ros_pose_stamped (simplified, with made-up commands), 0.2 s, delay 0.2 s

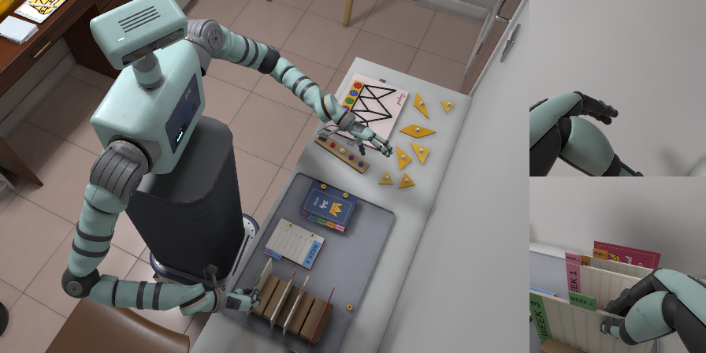R 371 -307 120, 18 62 -77, 98 -20 6, 0, tips 13 33 104, 21 44 106, 7 44 104. L 593 198 227, 63 -20 -75, -72 22 -66, 81, tips 13 10 103, 18 -89 104, 3 -90 105. Base. Camera 546 -639 1438, -18 46 -87, 94 33 -2
right_pose: {position: {x: 0.3712, y: -0.3070, z: 0.1203}, orientation: {x: -0.722, y: -0.601, z: -0.284, w: 0.192}}
right_gripper: {position: 0.0000}
right_thumb: {thumb_x: 0.0130, thumb_y: 0.0333, thumb_z: 0.1043}
right_index: {index_x: 0.0207, index_y: 0.0435, index_z: 0.1060}
right_middle: {middle_x: 0.0065, middle_y: 0.0442, middle_z: 0.1044}
left_pose: {position: {x: 0.5933, y: 0.1981, z: 0.2274}, orientation: {x: -0.556, y: 0.753, z: -0.284, w: 0.209}}
left_gripper: {position: 0.0806}
left_thumb: {thumb_x: 0.0127, thumb_y: 0.0103, thumb_z: 0.1033}
left_index: {index_x: 0.0178, index_y: -0.0890, index_z: 0.1043}
left_middle: {middle_x: 0.0034, middle_y: -0.0895, middle_z: 0.1052}
base: {forward: 0.0000, left: 0.0000, turn_left: 0.000}

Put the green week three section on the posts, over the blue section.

right_pose: {position: {x: 0.3724, y: -0.2979, z: 0.1619}, orientation: {x: -0.724, y: -0.595, z: -0.287, w: 0.198}}
right_thumb: {thumb_x: 0.0180, thumb_y: 0.0693, thumb_z: 0.0823}
right_index: {index_x: 0.0148, index_y: 0.0249, index_z: 0.0957}
right_middle: {middle_x: 0.0034, middle_y: 0.0292, middle_z: 0.0946}
left_pose: {position: {x: 0.5929, y: 0.1982, z: 0.2276}, orientation: {x: -0.556, y: 0.752, z: -0.284, w: 0.209}}
